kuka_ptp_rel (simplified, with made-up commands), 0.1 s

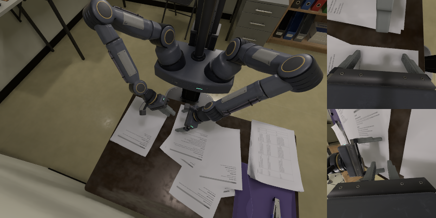R joints 24 43 26 120 21 23 -23, 389 -46 67, 1 71 -70, -1 -70 -71, 30. L joints 15 52 24 118 -11 13 -79, 385 14 17, 0 -59 -81, -100 1 0, 110. Torso joints 480. Base. Camera 778 59 834, -46 -17 -87, -32 95 -1

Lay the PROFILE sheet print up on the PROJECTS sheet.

R: PTP_REL {A1 -0.40, A2 1.88, A3 -0.07, A4 -0.33, A5 -0.07, A6 -1.55, A7 -0.34}
